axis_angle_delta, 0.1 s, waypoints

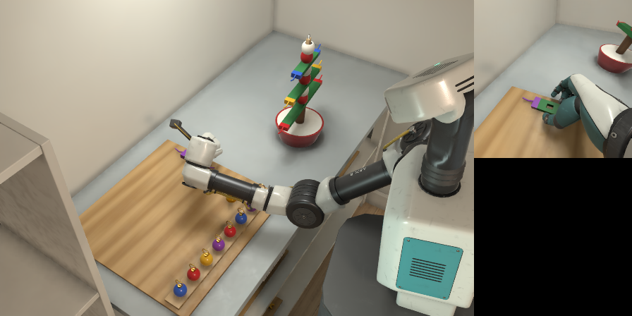R 663 -297 39, 51 -12 -85, -23 -97 0, 26, tips 15 18 124, 15 75 125, 6 43 74, -10 40 66, -22 39 59. Base. Camera 153 651 1074, 26 -66 -70, -93 -36 0

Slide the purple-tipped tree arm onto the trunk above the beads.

position: 0.0 0.0 -1.8; rotation: 0.47 -0.51 0.72 0.2; gripper: 2.7; thumb: 0.0 0.0 0.0; index: 0.0 0.0 0.0; middle: 0.0 0.0 0.0; ring: 0.0 0.0 0.0; little: 0.0 0.0 0.0
base: 0.0 0.0 0.0
